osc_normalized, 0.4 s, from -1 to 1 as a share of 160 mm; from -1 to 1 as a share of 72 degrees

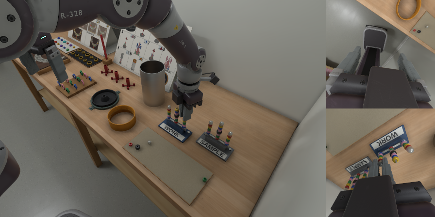R 507 -412 105, -1 -1 -100, 63 78 -1, 11. L 347 -54 293, 0 0 -100, 0 -100 0, 94. Base. Camera 50 -518 592, 66 27 -70, 37 -93 -1

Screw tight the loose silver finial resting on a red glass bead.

[0.000, 0.000, 0.000, -0.004, -0.002, -0.485, 1.00, 0.000, 0.000, 0.000, 0.000, 0.000, 0.000, -1.00, 0.000, 0.000, 0.000]
